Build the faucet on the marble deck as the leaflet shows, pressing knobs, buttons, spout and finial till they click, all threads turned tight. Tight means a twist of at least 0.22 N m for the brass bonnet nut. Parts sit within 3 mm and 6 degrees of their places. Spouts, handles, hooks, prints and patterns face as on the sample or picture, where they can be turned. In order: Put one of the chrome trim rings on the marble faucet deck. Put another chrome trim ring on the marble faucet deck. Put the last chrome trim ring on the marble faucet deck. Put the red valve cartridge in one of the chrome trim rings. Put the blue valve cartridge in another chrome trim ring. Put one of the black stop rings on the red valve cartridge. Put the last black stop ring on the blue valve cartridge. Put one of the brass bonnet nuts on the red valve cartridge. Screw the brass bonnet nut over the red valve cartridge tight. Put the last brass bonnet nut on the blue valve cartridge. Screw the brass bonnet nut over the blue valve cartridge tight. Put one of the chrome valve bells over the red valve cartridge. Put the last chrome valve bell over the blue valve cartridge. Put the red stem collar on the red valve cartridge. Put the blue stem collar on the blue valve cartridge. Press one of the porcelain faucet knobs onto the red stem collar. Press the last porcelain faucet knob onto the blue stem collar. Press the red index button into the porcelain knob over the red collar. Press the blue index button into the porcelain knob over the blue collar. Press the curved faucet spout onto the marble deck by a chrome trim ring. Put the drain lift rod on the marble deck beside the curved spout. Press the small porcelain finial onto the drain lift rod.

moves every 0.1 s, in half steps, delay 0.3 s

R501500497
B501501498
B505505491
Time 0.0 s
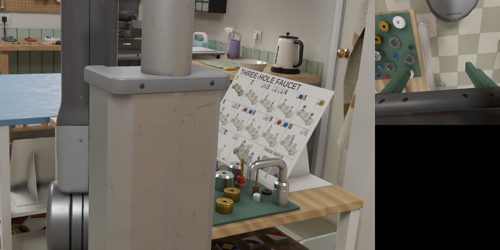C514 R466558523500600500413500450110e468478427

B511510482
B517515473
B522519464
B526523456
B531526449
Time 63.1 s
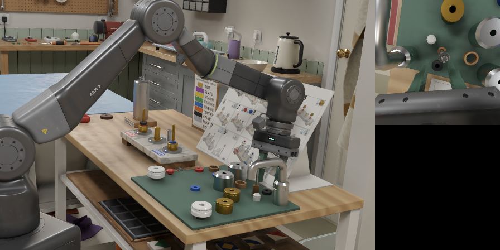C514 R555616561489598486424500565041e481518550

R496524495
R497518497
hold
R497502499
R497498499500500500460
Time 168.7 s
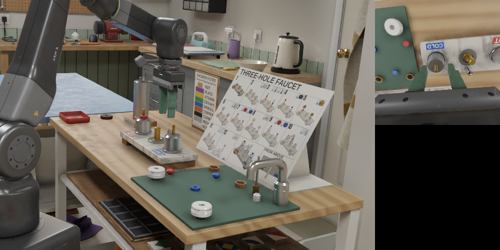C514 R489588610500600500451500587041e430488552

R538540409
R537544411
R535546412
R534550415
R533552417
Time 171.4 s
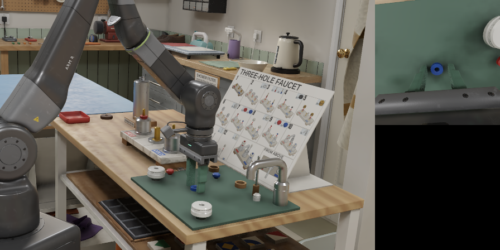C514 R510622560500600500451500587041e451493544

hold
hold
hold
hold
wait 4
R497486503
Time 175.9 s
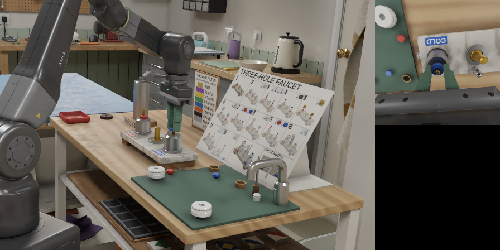C514 R493599614500600500451500587023e435492559

R499508498
R499506498
R499502498
R499500498
hold
hold
R499500498500500500515
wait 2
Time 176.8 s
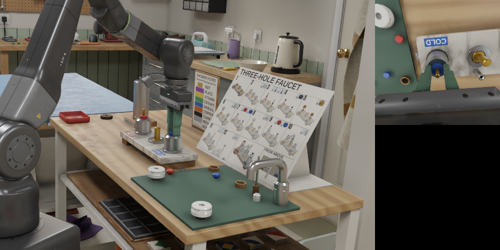C514 R493601614500600500451500587023e436493560

hold
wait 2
R497486497
R497464497
R495446481500500500504
R489442453
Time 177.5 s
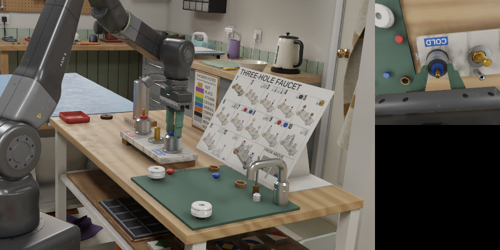C514 R493601614500600500451500587038e436493560

R483460425500500500517
R479498410
R477530406500500500505
R477548410
R478556414
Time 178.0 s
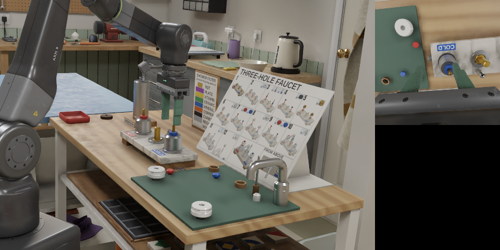C514 R490590602500600500451500587059e431487550

R480562420
R485560437
R489548459
R494532479
hold
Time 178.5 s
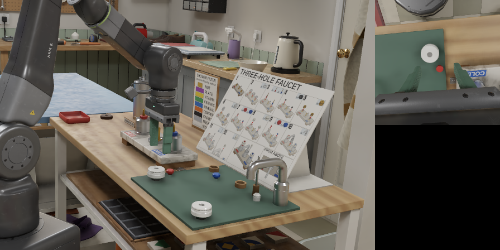C514 R485605579500600500451500587064e428484541

hold
hold
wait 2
R499514498
R499530498
R499536498
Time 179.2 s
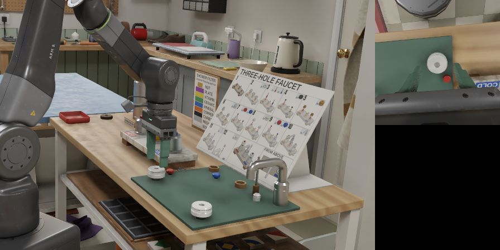C514 R484611575500600500451500587064e430485542

R497532499
R497526499
R497520499
R499512498
hold
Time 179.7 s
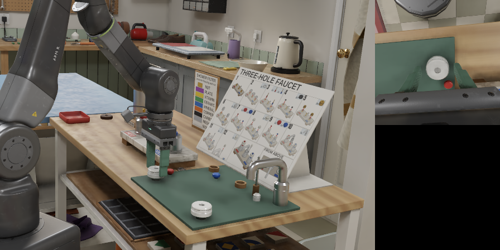C514 R484618575500600500451500587064e434487546

hold
R498498501500500500460
R498498501500500500460
R498498501500500500460
R499498498
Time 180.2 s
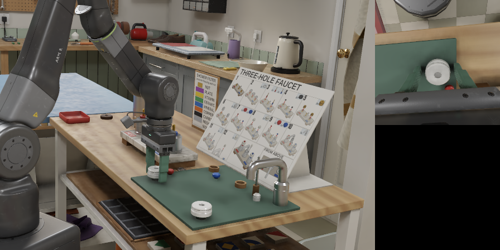C514 R484621575500600500451500587064e436488548

R499498498500500500460
R499500498500500500490
R498496501500500500490
R497478510500500500490
R494460524
R487448552
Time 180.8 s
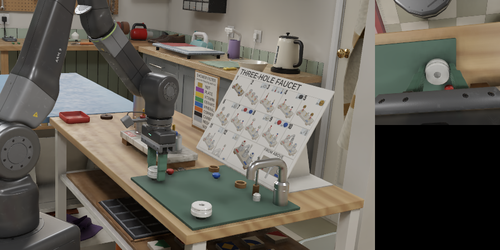C514 R484620575500600500451500587046e436488548

R482444577
R481448591
R480452595
R479456598502500499500
R480458600
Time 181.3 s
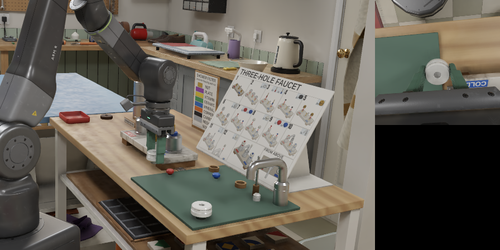C514 R482610586500600499451500587046e430486547

R480462600
R480464600
R478464600
R478466600
R478470600
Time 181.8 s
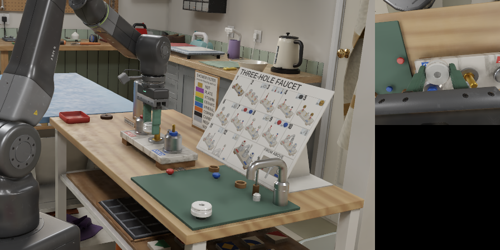C514 R477598613500600500451500587046e426488555

R478472600
R480478600
R480486595
R485500574
R490510547
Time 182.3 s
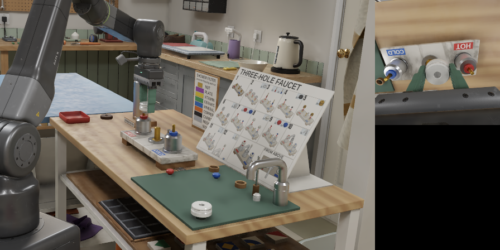C514 R471590641500600499451501587046e426495569

R494508519
hold
R501498497
hold
hold
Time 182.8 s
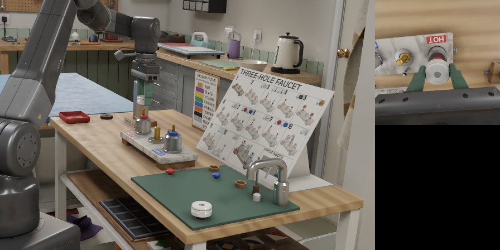C514 R467590658500600500451500587046e426503581

R501502497
R501506497
R501514497
R501518497
R501522497
